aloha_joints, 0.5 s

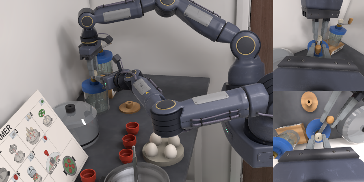R joints 11 58 22 41 -38 85 -154, 653 -282 178, 0 1 -100, 36 93 1, 26. L joints 8 92 67 81 -158 24 -113, 614 -230 173, 59 -77 -25, -79 -61 0, 24. Torso joints 578. Base. Camera 479 1387 951, 0 -89 -47, -100 3 -7
[0.141, 1.607, 1.166, 1.411, -2.754, 0.418, -1.974, 0.22, 0.188, 1.006, 0.384, 0.722, -0.667, 1.483, -2.679, 0.23, 0.578, 0.000, 0.000, 0.000]

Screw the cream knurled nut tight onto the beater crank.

[0.141, 1.606, 1.166, 1.410, -2.753, 0.417, -1.975, 0.22, 0.129, 0.987, 0.212, 0.736, -0.532, 1.439, -1.594, 0.00, 0.578, 0.000, 0.000, 0.000]
